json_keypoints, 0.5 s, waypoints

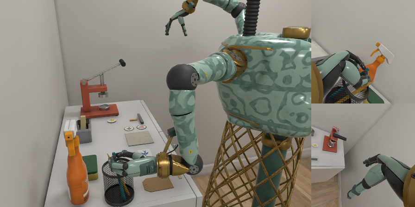R 417 -190 374, 0 0 -100, 100 0 0, 81, tips 13 -10 103, 18 89 104, 3 90 105. L 255 502 129, 100 -6 -4, -6 -100 -2, 0, tips 16 -28 91, 17 -43 92, 6 -37 58. Camera -107 905 482, 47 -81 -36, -86 -50 0
{"right": {"points": [417.6, -190.5, 494.5, 367.1, -190.2, 374.6, 467.7, -190.2, 374.4], "thumb": [12.6, -10.3, 103.3], "index": [17.8, 89.0, 104.3], "middle": [3.4, 89.6, 105.3]}, "left": {"points": [135.1, 509.5, 134.4, 254.1, 492.0, 128.9, 255.4, 511.9, 129.2], "thumb": [15.8, -28.0, 90.9], "index": [16.9, -43.0, 91.9], "middle": [5.6, -36.8, 58.2]}}

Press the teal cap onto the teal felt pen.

{"right": {"points": [418.4, -183.1, 495.6, 367.9, -183.4, 375.7, 468.5, -183.3, 375.5]}, "left": {"points": [134.9, 515.2, 135.5, 253.9, 497.8, 129.9, 255.2, 518.0, 130.0], "thumb": [15.1, -33.0, 87.9], "index": [17.0, -39.0, 89.0], "middle": [5.6, -36.9, 57.8]}}
